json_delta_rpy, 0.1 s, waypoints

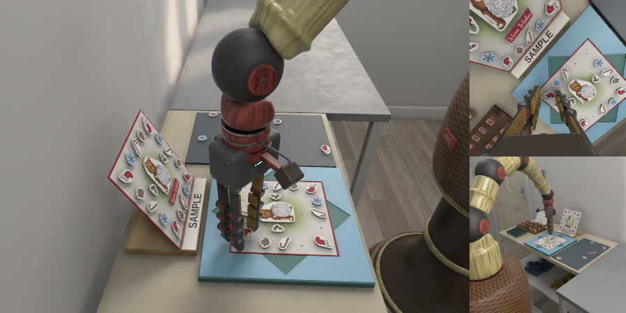R 670 336 49, 0 1 -100, -67 -74 -1, 33. Camera 655 709 495, 6 -78 -63, -100 -8 0

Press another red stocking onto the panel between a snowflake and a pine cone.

{"arm": {"position": {"x": 0.0, "y": 0.0, "z": -4.0}, "rotation": {"roll": 0.0, "pitch": 0.4, "yaw": 0.2}, "grip": 0.21}}
